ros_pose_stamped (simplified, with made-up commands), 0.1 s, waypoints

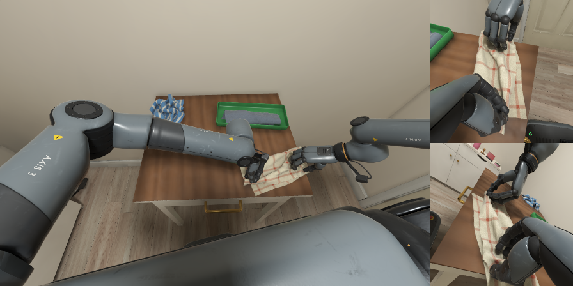R 330 -408 821, 6 10 -99, 49 87 12, 25, tips 17 26 123, 25 68 125, 6 68 124, -14 68 121. L 321 -203 837, -53 19 -83, -42 79 45, 0, tips 17 -44 121, 24 -53 123, 6 -56 123, -13 -52 121. Base. Head -13 56. Camera 119 -16 1438, 54 -12 -83, -22 -98 0
right_pose: {position: {x: 0.3305, y: -0.4080, z: 0.8212}, orientation: {x: 0.252, y: 0.966, z: 0.056, w: 0.018}}
right_gripper: {position: 0.0250}
right_thumb: {thumb_x: 0.0172, thumb_y: 0.0263, thumb_z: 0.1234}
right_index: {index_x: 0.0254, index_y: 0.0678, index_z: 0.1246}
right_middle: {middle_x: 0.0056, middle_y: 0.0679, middle_z: 0.1244}
right_ring: {ring_x: -0.0144, ring_y: 0.0677, ring_z: 0.1214}
left_pose: {position: {x: 0.3207, y: -0.2030, z: 0.8368}, orientation: {x: 0.275, y: -0.915, z: -0.177, w: 0.235}}
left_gripper: {position: 0.0000}
left_thumb: {thumb_x: 0.0167, thumb_y: -0.0437, thumb_z: 0.1207}
left_index: {index_x: 0.0241, index_y: -0.0530, index_z: 0.1230}
left_middle: {middle_x: 0.0056, middle_y: -0.0559, middle_z: 0.1234}
left_ring: {ring_x: -0.0130, ring_y: -0.0519, ring_z: 0.1213}
base: {forward: 0.0000, left: 0.0000, turn_left: 0.000}
head: {pan: -0.223, tilt: 0.985}

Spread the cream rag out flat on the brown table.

right_pose: {position: {x: 0.3288, y: -0.4115, z: 0.8210}, orientation: {x: 0.252, y: 0.966, z: 0.055, w: 0.018}}
right_gripper: {position: 0.0257}
right_thumb: {thumb_x: 0.0171, thumb_y: 0.0256, thumb_z: 0.1234}
right_index: {index_x: 0.0252, index_y: 0.0681, index_z: 0.1245}
right_ring: {ring_x: -0.0148, ring_y: 0.0677, ring_z: 0.1213}
left_pose: {position: {x: 0.3159, y: -0.2057, z: 0.8366}, orientation: {x: 0.275, y: -0.915, z: -0.177, w: 0.235}}
left_gripper: {position: 0.0002}
left_thumb: {thumb_x: 0.0182, thumb_y: -0.0499, thumb_z: 0.1180}
left_index: {index_x: 0.0233, index_y: -0.0486, index_z: 0.1216}
left_middle: {middle_x: 0.0056, middle_y: -0.0539, middle_z: 0.1226}
left_ring: {ring_x: -0.0132, ring_y: -0.0535, ring_z: 0.1213}
base: {forward: 0.0003, left: 0.0000, turn_left: 0.000}
